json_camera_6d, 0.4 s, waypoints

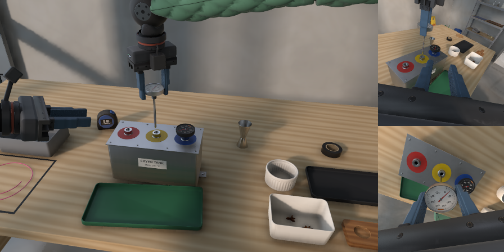R -90 -88 811, -2 84 55, 88 -24 40, 51. L -230 -18 682, 85 -2 52, 46 49 -74, 30. Camera 637, 1 -84 -55
{"right": {"position": [-0.090, -0.088, 0.811], "rotation": [-0.470, -0.490, 0.734, 0.882, -0.244, 0.402], "gripper": 0.051}, "left": {"position": [-0.230, -0.018, 0.682], "rotation": [0.241, -0.874, -0.421, 0.463, 0.485, -0.742], "gripper": 0.030}}

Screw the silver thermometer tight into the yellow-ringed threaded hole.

{"right": {"position": [-0.089, -0.051, 0.837], "rotation": [-0.470, -0.489, 0.734, 0.882, -0.249, 0.399], "gripper": 0.042}, "left": {"position": [-0.229, -0.018, 0.682], "rotation": [0.242, -0.873, -0.423, 0.462, 0.487, -0.741], "gripper": 0.030}}
